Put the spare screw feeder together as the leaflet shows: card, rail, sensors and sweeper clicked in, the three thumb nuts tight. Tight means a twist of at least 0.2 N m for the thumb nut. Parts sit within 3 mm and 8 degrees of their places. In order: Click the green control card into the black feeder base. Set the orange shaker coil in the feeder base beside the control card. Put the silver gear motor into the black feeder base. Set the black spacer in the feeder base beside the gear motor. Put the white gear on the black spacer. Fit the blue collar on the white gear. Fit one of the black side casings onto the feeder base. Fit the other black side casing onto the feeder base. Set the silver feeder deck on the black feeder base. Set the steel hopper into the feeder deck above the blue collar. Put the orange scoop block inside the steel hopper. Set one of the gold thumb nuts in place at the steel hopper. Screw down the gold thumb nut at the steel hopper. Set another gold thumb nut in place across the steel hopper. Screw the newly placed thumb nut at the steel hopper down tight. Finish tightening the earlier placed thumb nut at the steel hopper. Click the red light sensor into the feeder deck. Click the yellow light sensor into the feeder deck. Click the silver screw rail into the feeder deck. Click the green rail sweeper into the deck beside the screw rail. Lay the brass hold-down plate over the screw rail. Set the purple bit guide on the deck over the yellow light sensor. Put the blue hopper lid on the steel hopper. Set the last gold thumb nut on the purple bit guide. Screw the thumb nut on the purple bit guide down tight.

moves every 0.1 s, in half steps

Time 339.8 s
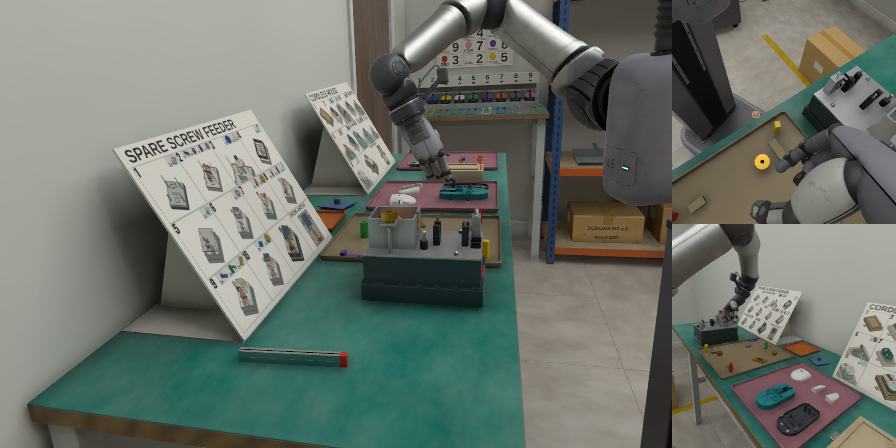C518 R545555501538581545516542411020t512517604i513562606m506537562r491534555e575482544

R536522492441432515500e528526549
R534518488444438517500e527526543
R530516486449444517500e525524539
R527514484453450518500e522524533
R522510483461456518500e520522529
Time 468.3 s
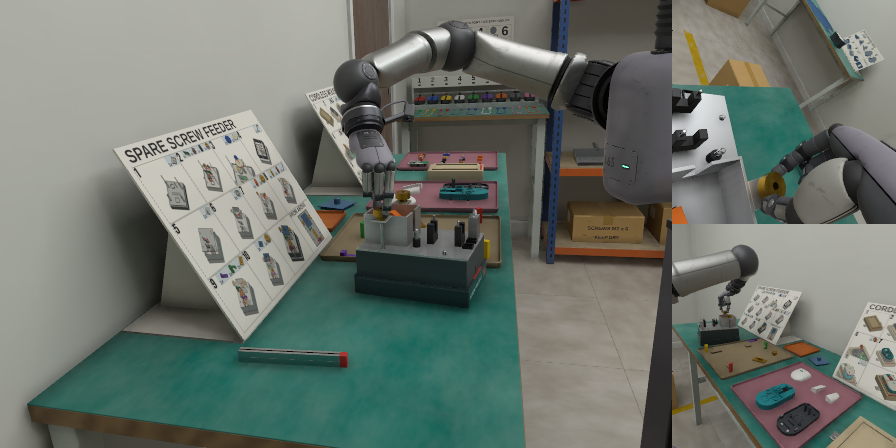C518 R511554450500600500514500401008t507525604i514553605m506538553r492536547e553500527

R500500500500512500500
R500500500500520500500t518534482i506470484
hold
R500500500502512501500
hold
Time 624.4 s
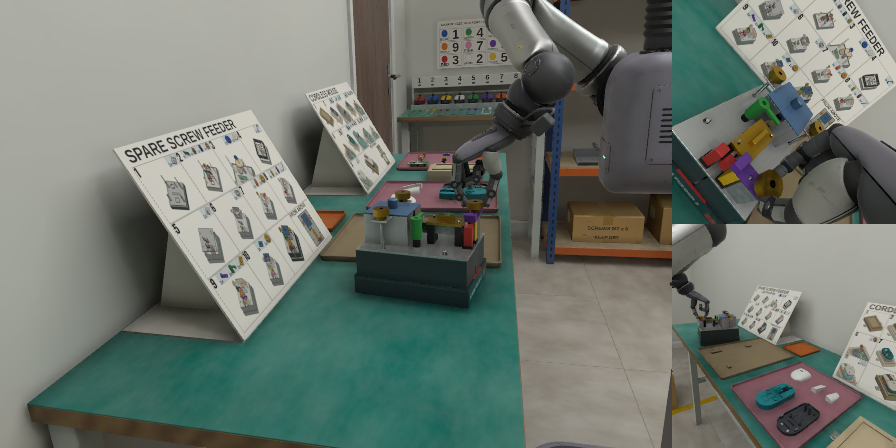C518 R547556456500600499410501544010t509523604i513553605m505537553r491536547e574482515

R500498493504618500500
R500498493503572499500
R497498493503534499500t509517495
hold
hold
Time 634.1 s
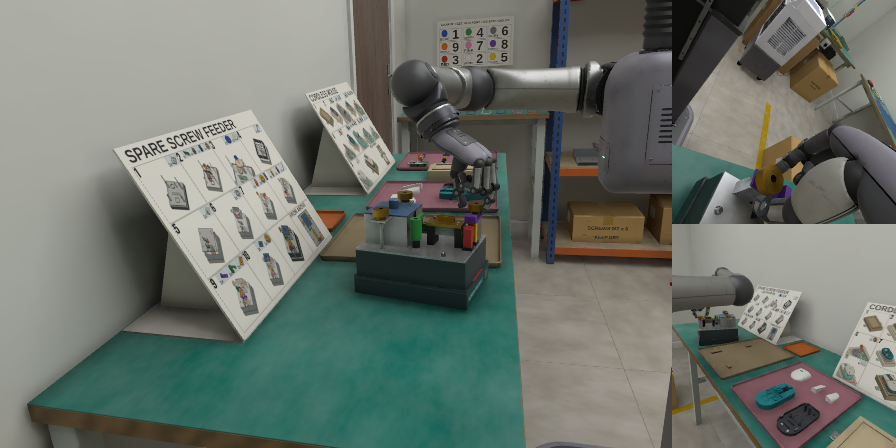C518 R546556454501600500571500429014t513522605i513559606m506536562r492533555e562520532

Rt500505500i500501500
Rt500504500
Rt500505500
Rt500505500
Rt500504499i500494499
Rt500507497i501490498m500500498r500501498
Rm500500497r500500497
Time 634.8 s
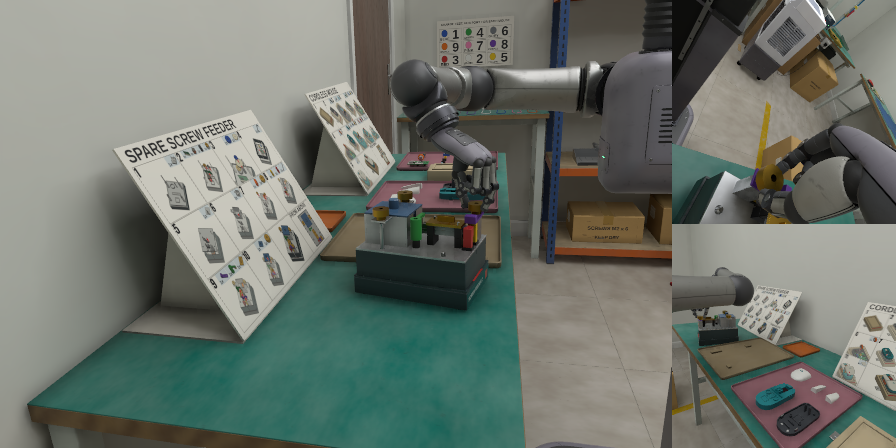C518 R546556454500600500571500429008t513527604i512559605m506536561r492534554e562520532

R501500498500530500500t501509497i502490498
R500500500500570500500i501491498m500500497r500500498e515490555
R500498500502604501500m500500497r500500498
R502498501499622502500t502510497r500500498e534454581
R503498499499630502500t502511497i501490498m500500497r500500498
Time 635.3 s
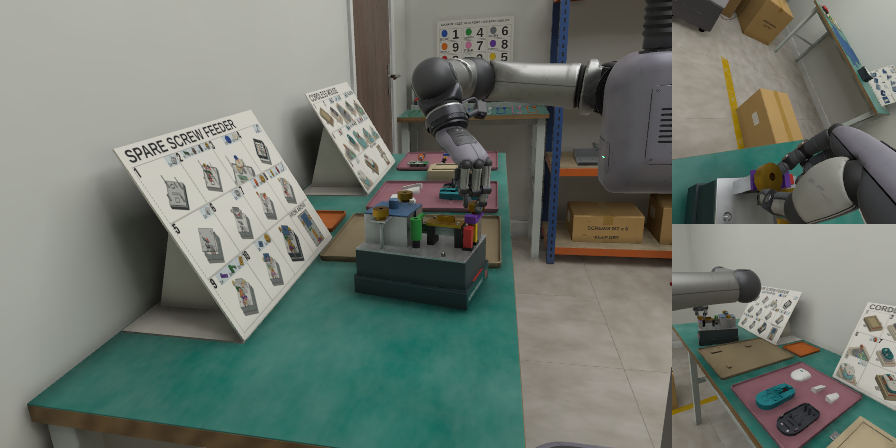C518 R546556454500600502522502402007t512528604i513557605m506536557r492534550e565516542

R504498498497632501500t502512497r500500498
R503496495496628500500t502514496i502489497m500500497r500501498e551356506
R503498495496620500500t503516495i502488497e557336470
R503498495496616500500t504519493i502487496m500501498r500501499
R503498495497616501500r500501499
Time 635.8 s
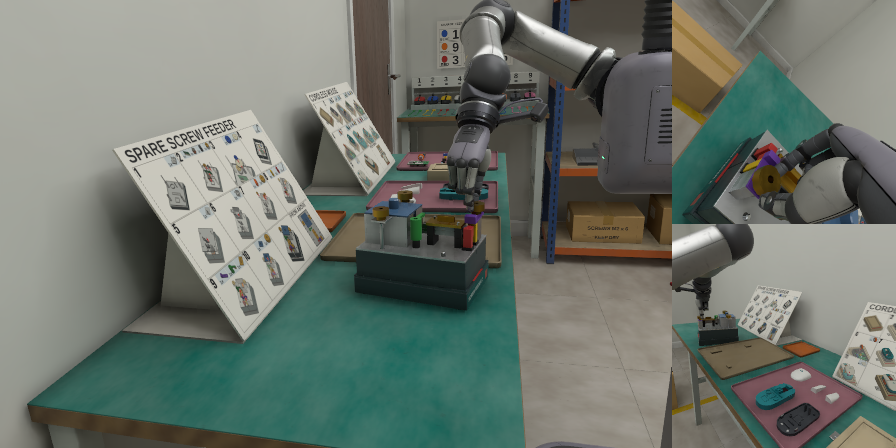C518 R546556455500600501440501420007t509527604i514554605m506537553r492535548e575490543

R502498494497618501500t506519493e531412413
R500498493497624501500t508518494
R498498492499630502500r500501499
R496498491499634502500e509468380
R496498491501634503500e501488382
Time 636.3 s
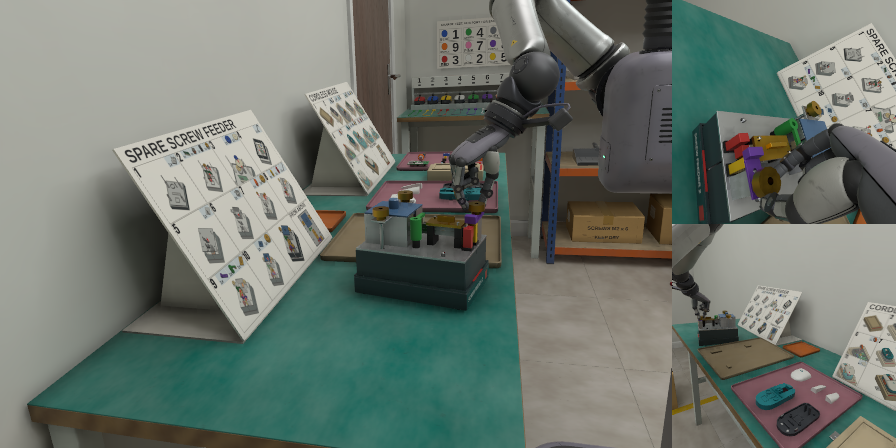C518 R547556455502600499400501494007t508526604i514553605m506537553r492536547e580475524

R495498492501634503500t510519494i501490497e495506388
R494498494501634503500e487524397
R494498494502636501500t511520493e464556418
R494500494502626501500t512521493i500493498e447580441
R493500496503590499500e453570466
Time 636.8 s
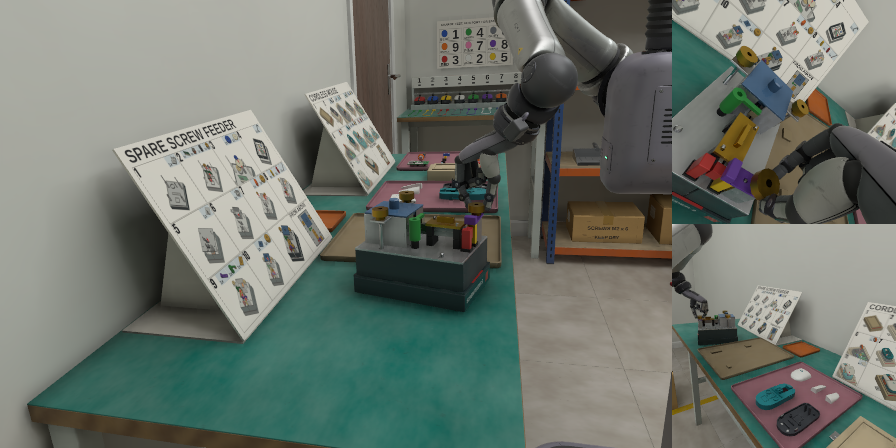C518 R547556454500600499433501574008t508525605i513552604m506537553r492536547e576481506

R492500497503550499500t513521493
hold
hold
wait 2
R490498501i500494498
R490494501t506510498i500497499
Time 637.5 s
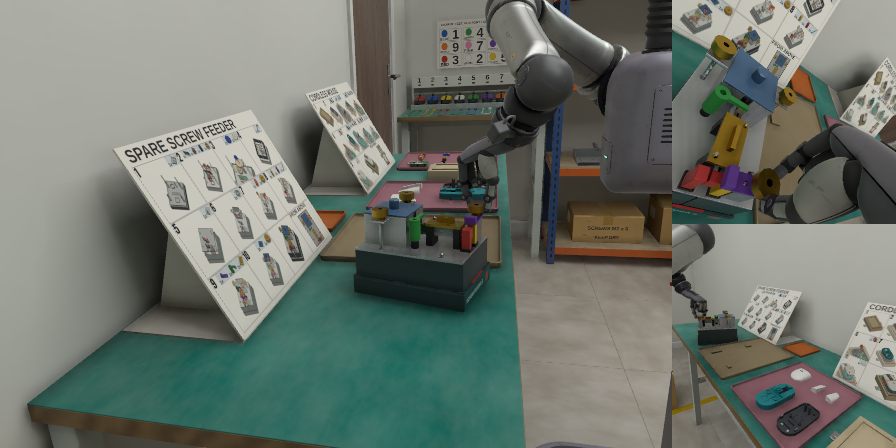C518 R547556454499600500444500583008t508525605i513552604m506537553r492536547e573487503

R488490500t500499500i500501500
R488490497501496498500t500498500i500502500
R488492493501484498500t502499500i500503500
R494494491501450498500t503499499i500505500e500494526
R497496493501412498500t506496499i500507500m500499503r500499502e498490556
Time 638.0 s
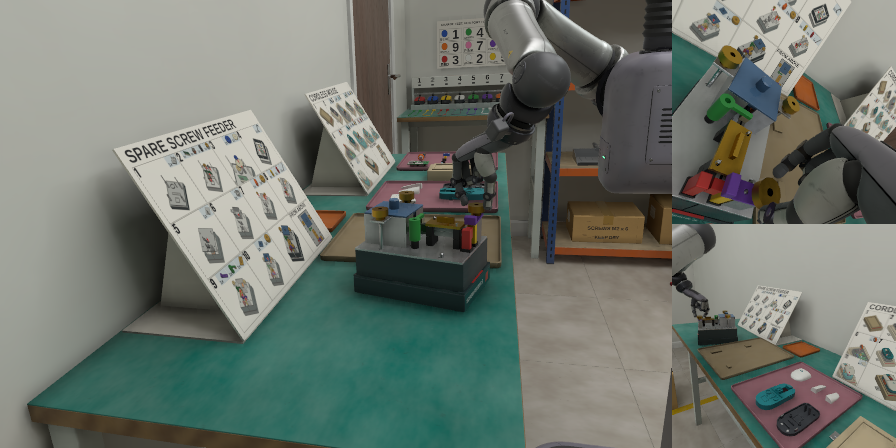C518 R545555453499600500437500578016t505518605i513555604m506537553r492536547e573486504

R499498497501384498500t508498500i500505501m500500505r500499504
R500498500501372498500t508499500r500499504e497494602
R503498499500366500500t506501500m499500505r500499505
R503498499500366500500t504502499i500501500m499500504r500499504
R503500499500366500500t502502499m500499504r500499504e499532622
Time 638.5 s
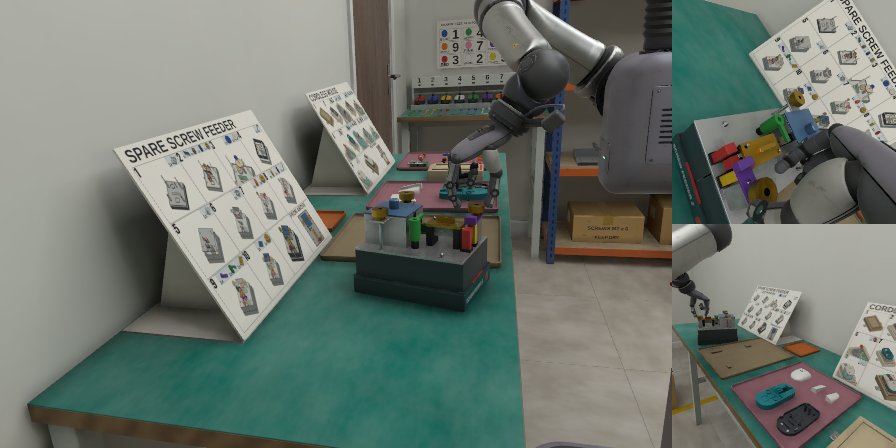C518 R545555453500600500400500503021t515516604i513560605m505537560r492534553e573485523

R502500501500366500500t500502499m500500502
R502500501500368500500t499502500
R500498500498370499500t497501501e497564588
R500498500497372501500t497500501
R498498499497374501500e481594549
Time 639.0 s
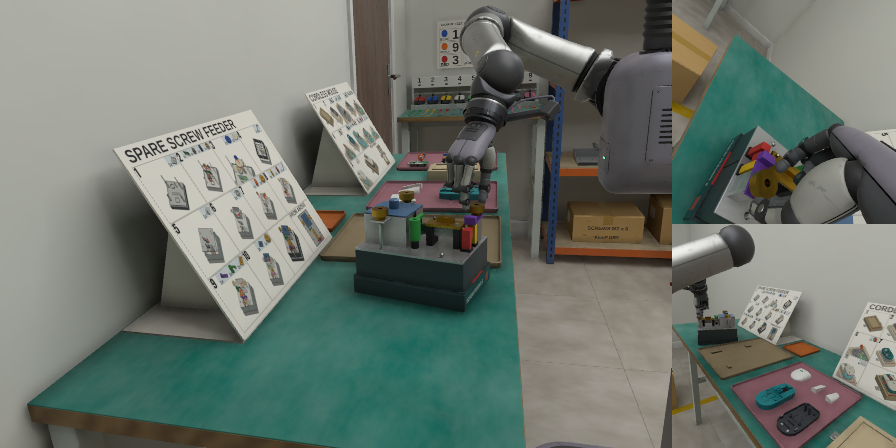C518 R546555453501600502438502422019t514518604i513561605m505537562r492534555e572495543

R496498500496374502500
R497498498497370501500
R499498497497366501500e463600469
R502500497497364501500
R502500497497362501500e463566420
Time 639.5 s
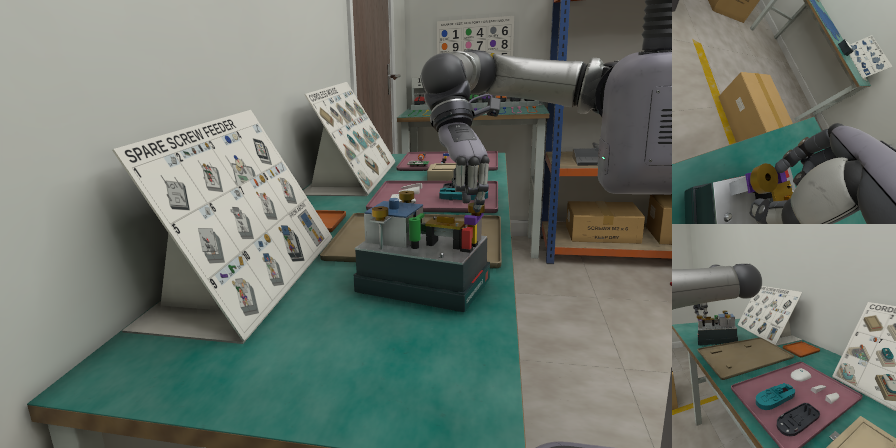C518 R545555453500600502513502401019t513517605i513561605m505537562r492534555e566515542

R502498497498364499500
R502502497498388499500
R504506498498424499500
R503508499498460499500
hold
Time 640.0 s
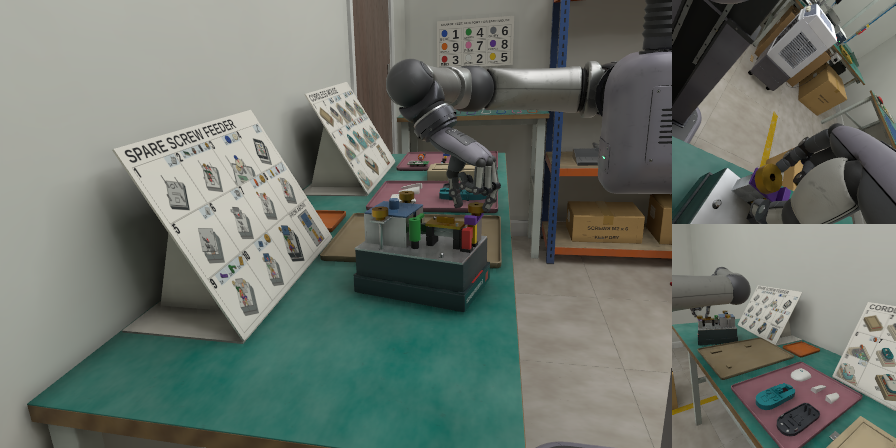C518 R545555452500600500578500438019t513517605i513562605m505537562r492534555e561520528

hold
Ri500498500
hold
Rt500505500i499500500
Ri500501500
Rt500505500
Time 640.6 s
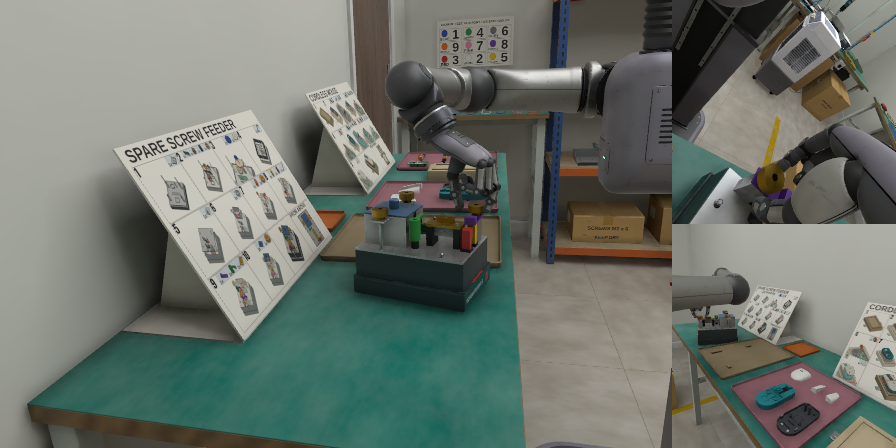C518 R545556453500600500581500441017t513521605i512563605m505537562r492534555e561520527

Rt500505500
hold
Rt500504500
Rt500504500
Rt500504500
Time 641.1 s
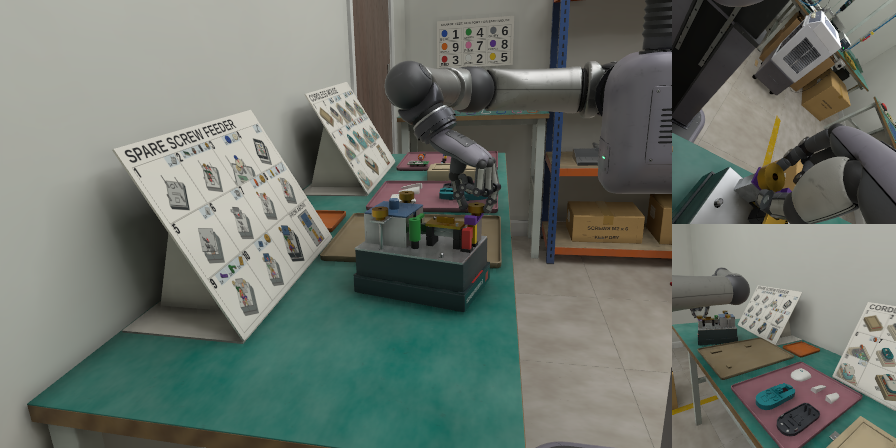C518 R545556453500600500581500441011t513527605i513563605m505537562r492534555e561520527

Rt500504500
Rt500505500
Rt500504498i500495499
Rt501508497i501490499m500500498r500500498
R503498499500512500500t501507497i501492499m500500497
R503498499502552501500i501492499r500500497e509500546
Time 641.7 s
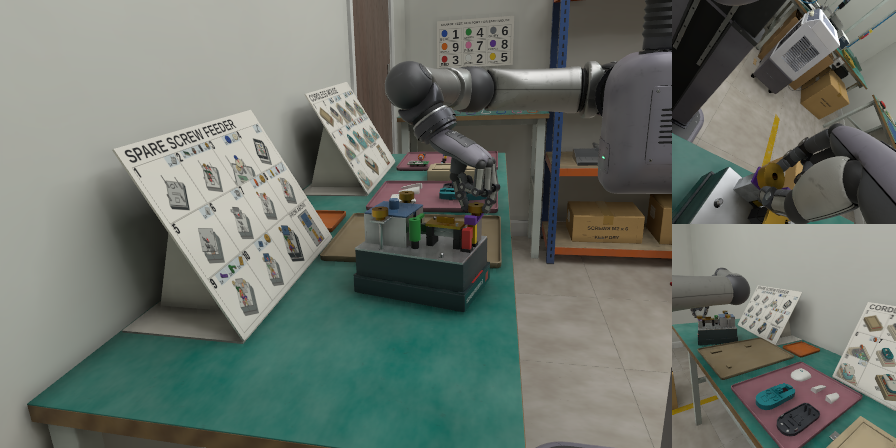C518 R545556452500600500580500440007t513529604i513561605m505537560r492534554e561520527

R502498501502592501500t500508498m500500497
R502498501500620500500t500507498i500494499r500500498e527478595
R502498501499632502500t501508498i500493499m500500497r500500498
R503498499497636501500t503509497i501492498r500500498e539430577
R504498498497632501500t503511496i501490498m500500497r500500498
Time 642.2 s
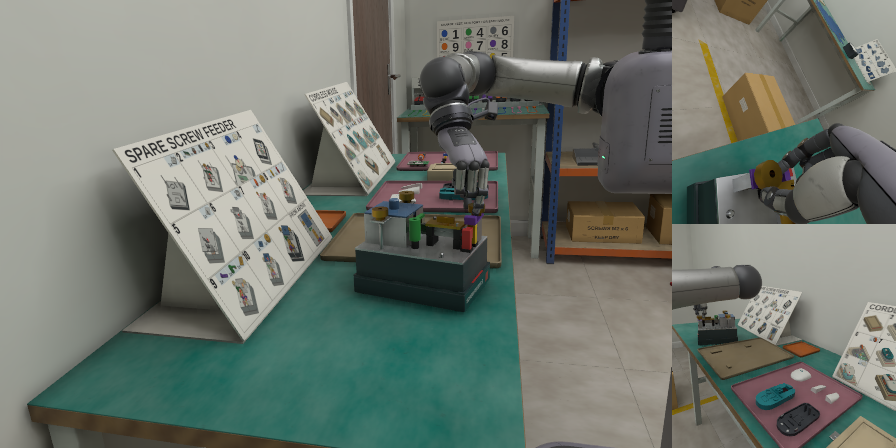C518 R545556453499600502506502400005t512531604i513558605m505537556r492534550e566514543

R505498496496626500500t503513495i501489497r500500498
R506496494496620500500t504515494i501489497m500500498r500501498
R506496494496618500500t504514495i502490497m500501498e535384463
R507496493497618501500t505515495i502490497e526404443
R507498493497622501500r500501499e516424425
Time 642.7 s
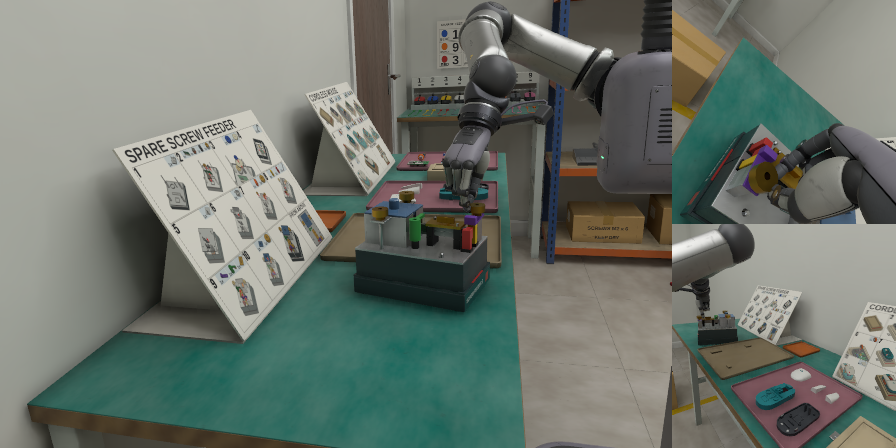C518 R545556454501600501430501429000t508539601i514551603m505538553r492535548e574491542

R505496492499630502500i501491498e509436407
R504498493499636502500i501492498e505448390
R504496493501638503500t507506498i501492498r499501499e504462377
R504496493502640504500t507506498i501492497e504476373
R504498493502640504500e503490375
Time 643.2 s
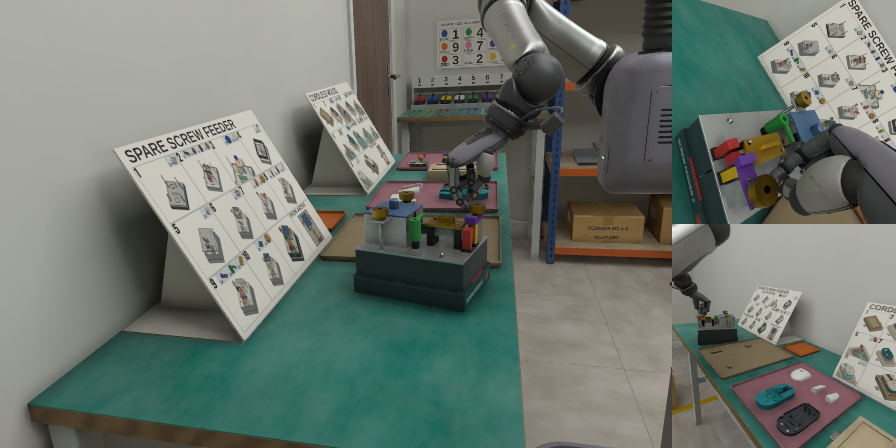C518 R545556453501600499401501515000t509547598i515546602m505538553r491536547e575481522

R506498494503640502500e502506381
R506498494502640501500e482540401
R508498495503620499500e468562430
R508498495503580499500e471554460
Rt505502500
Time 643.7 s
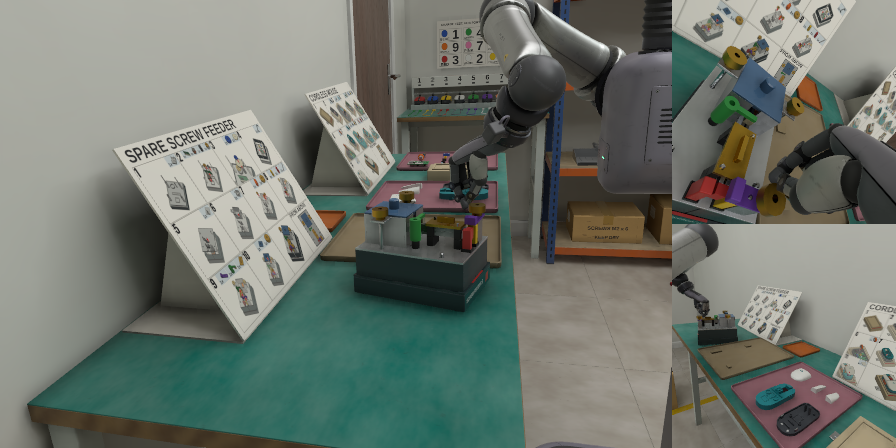C518 R544556453500600499442500581000t509548598i515546602m505538553r491536547e572488504

Rt503487507i497510503m500498507r501498507
Rt504488505i498506502m500498510r501497509
Rt505494503i499498500m500499507r500498506
Rt504490505i499500501m500500506r500500504
Rt503490506i499500501
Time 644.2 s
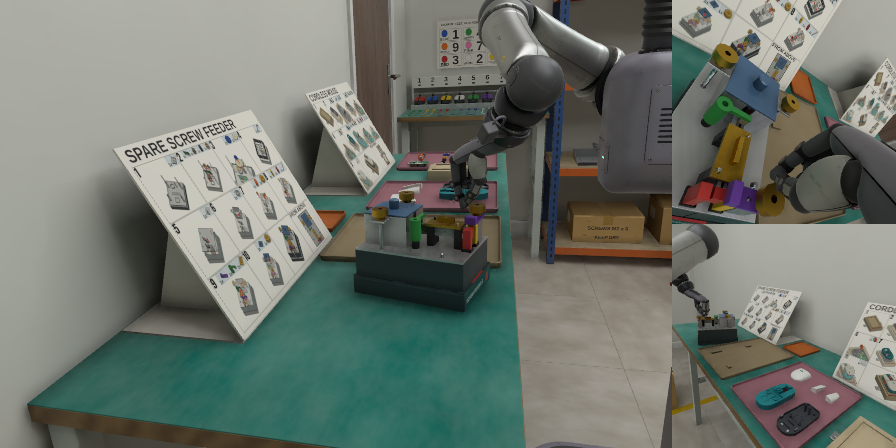C518 R544556453499600500445500584000t510547599i514551605m505537560r492534555e571489504

Ri499498501r500500501
Ri499496500
R509498494i500494500
R502498497500500500500i500492499
Ri500491499
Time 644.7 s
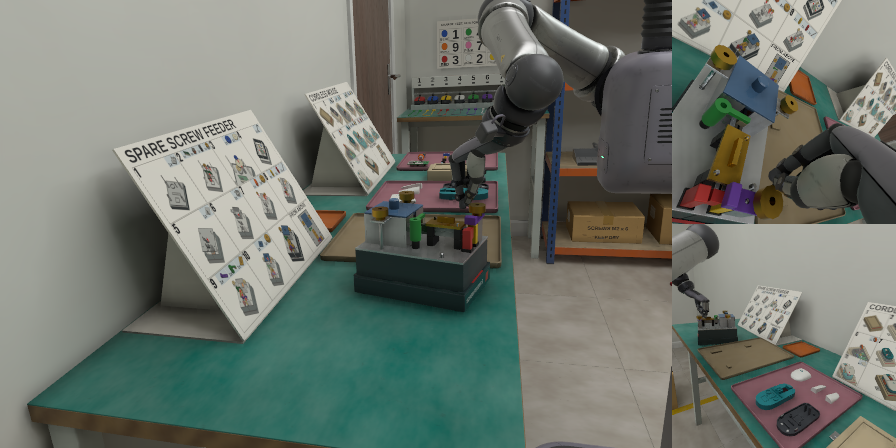C518 R544556454499600500445500584000t509546601i514550607m505537561r492534555e571489504

Rt504496502i501490497
R506500494t505503499i503484494m500500499r500500498
Rt505503499i502486495m500500497
Ri501488495r500500497
Rt504492503i498501500
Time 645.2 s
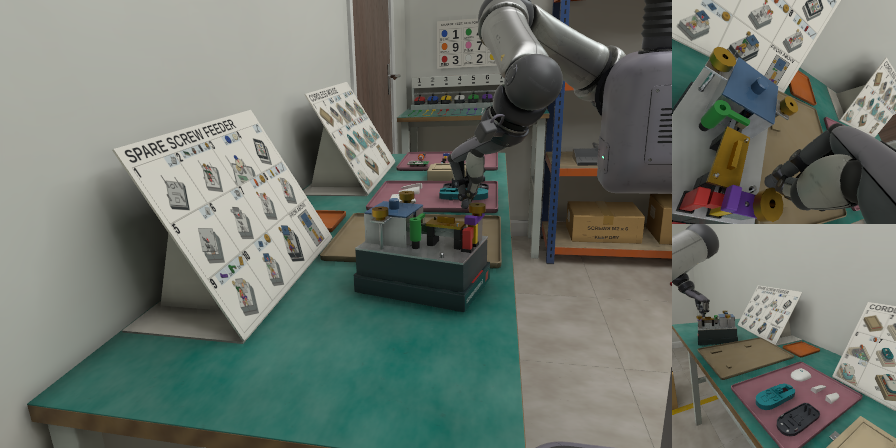C518 R544555454499600499445500584000t508544601i515542605m505537559r492534553e571489504

Rm500499501r500501500
R509496494501498498500t505501500i500492497r500500501
R509490494501494498500t506509497i502483493m500500499r500501500
R509486494501490498500t506502500i502490496m500500499r500500499
R510480495501484498500t505486503i499507500m500500501r500500501
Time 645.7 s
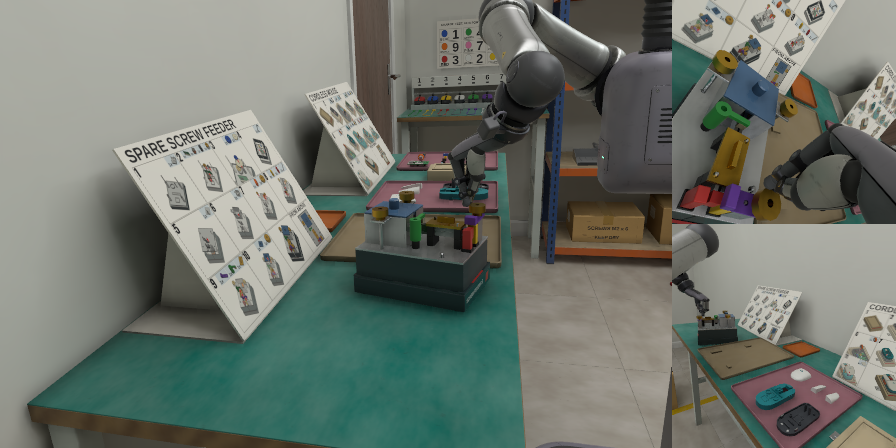C518 R544554453499600499443500582000t508543602i516540605m505537559r492535552e572488504

R519486493502474497500t505476503i498520501m500499503r500499503
R526492488502464497500t505475503i498521502
R522496491502454497500t504481502i498517501e501492522
R516498493501444498500e499494532
R507498497501426498500i499502499e498494553
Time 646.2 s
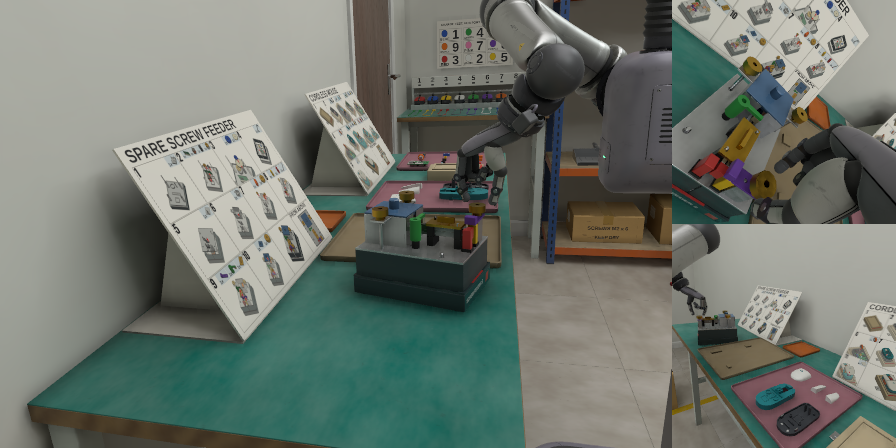C518 R548553452500600500421500562019t512518605i513561606m505536562r492534555e572486508

R503500499500406500500
R502500501500392500500e497502591
R502498501500384500500
R502498501500382500500
R503498499500380500500e498532608
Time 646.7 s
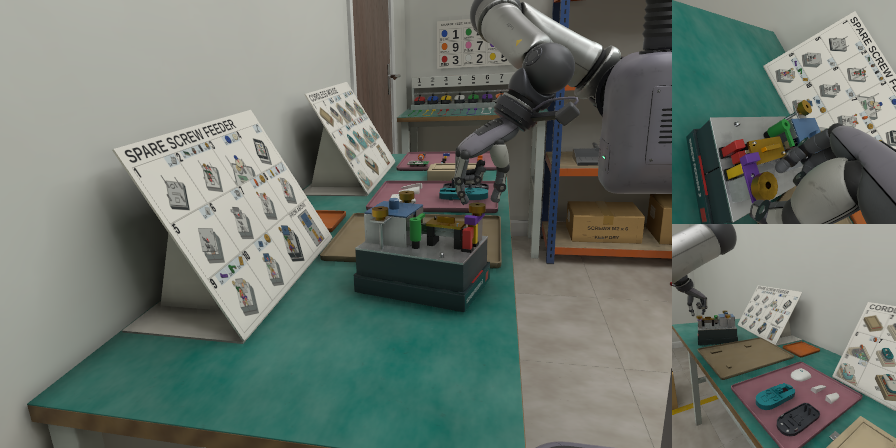C518 R548553452500600501400501491020t512517605i513561605m505536562r492534555e572486525

R503500499500380500500
R500500500500380500500
R500498500499380502500e499560584
R500498500499380502500
R498498499497380501500e489578552
